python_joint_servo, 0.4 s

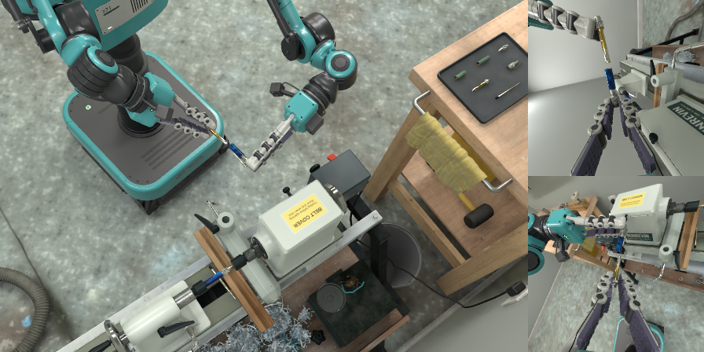R joints 13 23 139 40 69 -12, 601 -155 241, 48 50 -72, 0 -82 -57, 10. L joints -5 66 127 75 83 3, 726 -124 226, 4 -97 -26, -4 26 -97, 11. Torso joints 303. Camera 1027 -471 1198, -25 32 -91, 70 71 5
right.servo_j([0.229, 0.408, 2.429, 0.694, 1.201, -0.204])
right.gripper.move(0.010)
left.servo_j([-0.081, 1.153, 2.220, 1.308, 1.451, 0.059])
left.gripper.move(0.011)
torso.move(0.303)

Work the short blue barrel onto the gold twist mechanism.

right.gripper.move(0.000)
left.servo_j([-0.085, 1.126, 2.266, 1.305, 1.426, 0.082])
left.gripper.move(0.000)
